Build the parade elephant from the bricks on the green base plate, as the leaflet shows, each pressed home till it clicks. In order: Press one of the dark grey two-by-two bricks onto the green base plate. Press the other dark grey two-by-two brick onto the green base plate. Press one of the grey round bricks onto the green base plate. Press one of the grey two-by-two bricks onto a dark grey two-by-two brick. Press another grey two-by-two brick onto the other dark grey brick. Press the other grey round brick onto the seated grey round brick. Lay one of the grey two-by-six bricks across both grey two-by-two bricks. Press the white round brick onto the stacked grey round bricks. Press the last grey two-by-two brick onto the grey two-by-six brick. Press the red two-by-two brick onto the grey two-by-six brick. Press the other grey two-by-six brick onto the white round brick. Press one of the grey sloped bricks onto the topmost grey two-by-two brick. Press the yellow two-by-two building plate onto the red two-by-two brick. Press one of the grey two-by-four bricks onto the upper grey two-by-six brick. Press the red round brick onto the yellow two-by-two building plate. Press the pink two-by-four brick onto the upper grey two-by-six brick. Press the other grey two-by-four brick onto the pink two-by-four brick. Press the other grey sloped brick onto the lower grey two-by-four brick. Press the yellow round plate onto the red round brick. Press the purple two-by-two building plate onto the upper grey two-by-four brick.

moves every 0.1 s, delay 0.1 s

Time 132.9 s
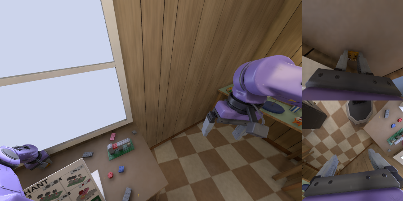C538 R560579303500600500401500512094e619538244 L318698319486598510445500416030e378587279

L513473504500498500500
L533469508500495500500
L553472510500491500500
L566476513499486500500
L571478513499483500500
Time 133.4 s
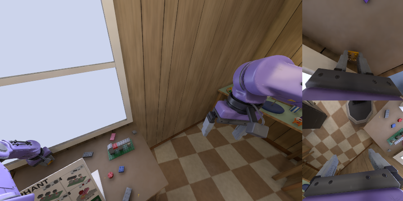C538 R560579303500600500401500512094e619538244 L330689323485598509451501413030e381568284

L572481513499481500500
L573482513499479500500
L574483514499478500500
L575484514500477500500
L576485515500476500500
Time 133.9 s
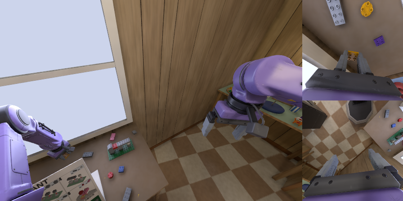C538 R560579303500600500401500512094e619538244 L360680329483598504477500403030e403553299

L577485515500476499500
L577485515499476499500
L576485514499476499500
L576485514499477500500
L576485515500478500500
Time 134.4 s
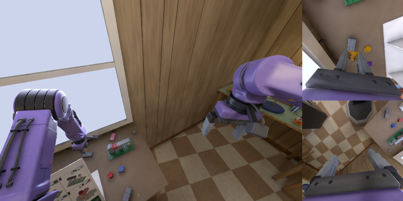C538 R560579303500600500401500512094e619538244 L391674336482598498512500401030e432546306

L576485515500480500500
L575485515500481499500e557495493
L573488514500484499500e550498491
L567492514500486499500
L553501511500490500500
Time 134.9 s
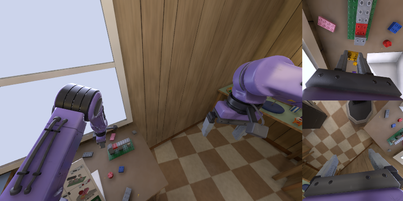C538 R560580303500600500401500512094e619538244 L422668342484598493539500408030e456545304

L537508508
L520510504500497500500
hold
hold
L500500500500500499500
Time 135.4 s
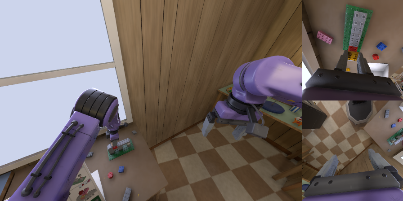C538 R560580303500600500401500512094e619538244 L434670345484598492545500411030e463548303

hold
hold
L500500500
L500503500
L500508500
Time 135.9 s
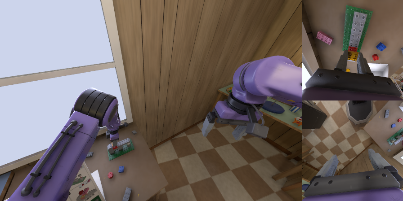C538 R560580303500600500401500512094e619538244 L434670345485598492545500411030e462548304

L499513500
L498515500
L498514500
L499511499
L500507499
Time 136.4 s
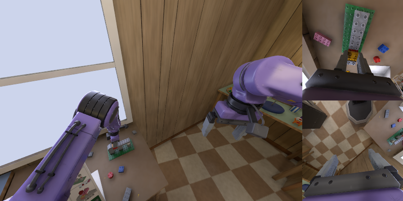C538 R560580303500600500401500512094e619538244 L434676345485598492545500411030e461552306

L500506499
L500505500
L500507500
L500509500
L500510500500500499500
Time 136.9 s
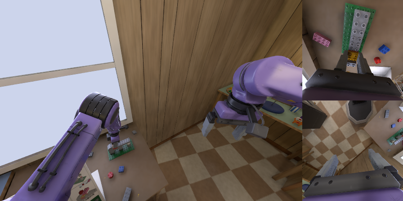C538 R560580303500600500401500512094e619538245 L434677345484598492545500411030e461554307

L500509500
hold
hold
hold
L500505500
L500502500500500500500
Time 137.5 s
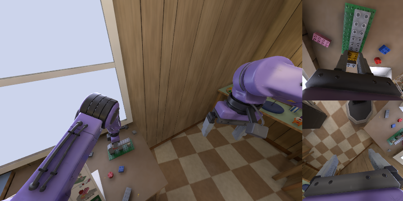C538 R560580303500600500401500512094e619538245 L433677345484598492545500411030e461554307

L500501500
L500501500500500500517
hold
hold
hold
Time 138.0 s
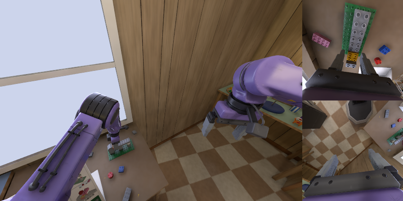C538 R560580303500600500401500512094e619538244 L434677345484598492545500411047e462553306

L500497500
L500482499
L503468496
L516467482500502500500e504464481
L530476467500507499500e504464478
L534489463500524498500e500469481
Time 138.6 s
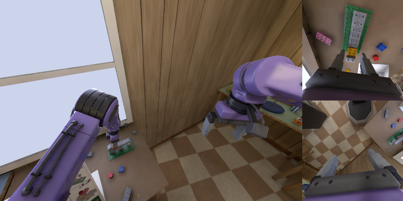C538 R560580303500600500401500512094e619538244 L437669342484598493544501410047e463543301

L529497470500539497500e494476486
L518501482500535497500e486484494
L509502492500521498500e479490501
Le475494504
Le474496505
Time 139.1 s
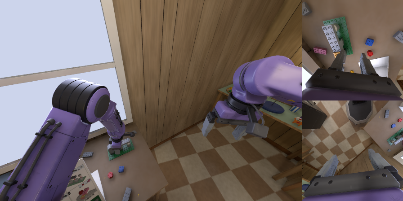C538 R560580303500600500401500512094e619538244 L446667332486599499508500400047e458537298

Le473498505
Le472498505
Le471499505
L500500499500503500495e471500504
L505501495500519499500e476499502
